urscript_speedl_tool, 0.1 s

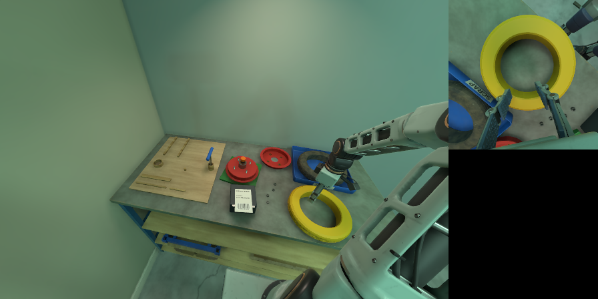R 418 603 385, 2 100 3, -73 4 -68, 62. Base. Camera 1593, 0 65 76, 100 0 0

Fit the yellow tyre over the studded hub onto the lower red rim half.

speedl(in_tool([0.078, 0.214, -0.013, -0.10, -0.04, -0.07]), a=5)
rq_move(141)
set_base([0.000, 0.000, 0.00])
